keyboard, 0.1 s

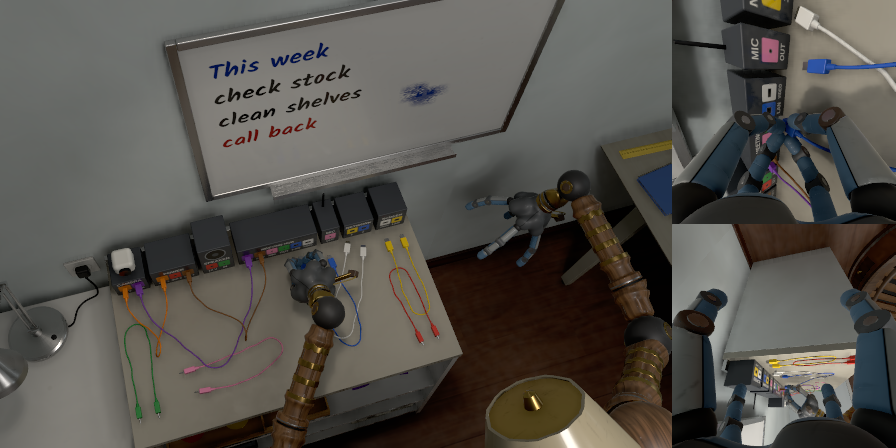R 532 1661 870, -50 86 -6, -52 -36 -77, 195, tips 0 -110 179, 109 0 179, 0 109 179, -109 0 179. L -22 1695 779, -24 62 75, 85 51 -16, 13, tips 0 21 177, 11 1 173, -1 -12 173, -18 -6 176. Base. Camera 1755, 4 88 47, 100 -4 0

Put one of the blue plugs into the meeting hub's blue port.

L> x13
